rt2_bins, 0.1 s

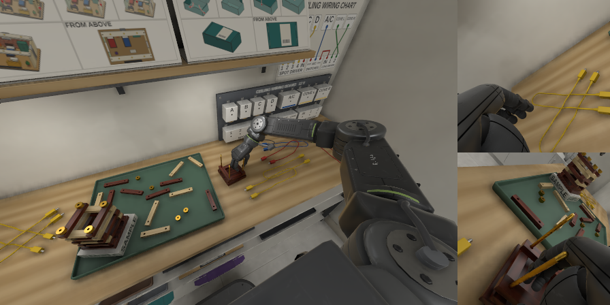R 505 -266 49, 1 0 -100, -9 100 0, 21, tips 13 22 104, 20 56 105, 6 57 105, -8 34 52, -18 33 48. L 402 520 203, 0 0 -100, -97 -26 0, 81, tips 13 10 103, 18 -89 104, 3 -90 105, -11 -90 102, -24 -88 86. Base. Head -25 44. Camera 128 -34 561, 65 -30 -69, -42 -91 0

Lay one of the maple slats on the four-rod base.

0 128 129 146 128 128 128 188 128 128 128 128 128 128 128 128 128 128 128 129 128 128 128 128 128 128 128 128 128 0 128 128 128 128 128 128 128 128 128 128 128 128 128 128 128 128 128 128 128 128
